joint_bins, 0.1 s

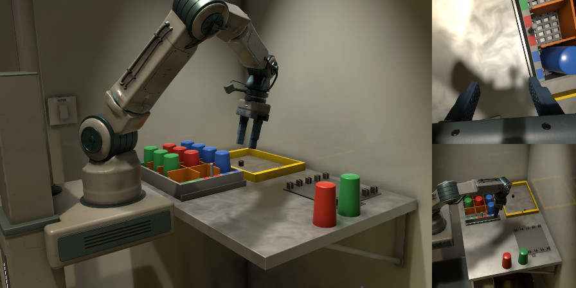R joints -118 -41 -105 111 -35 75 37, 452 -53 157, -24 4 -97, 17 99 0, 65. Torso joints 571. Base. Camera -288 -1002 413, 54 81 -21, 83 -56 -3

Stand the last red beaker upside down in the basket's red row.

139 127 128 126 124 127 118 151 128 128 128 128
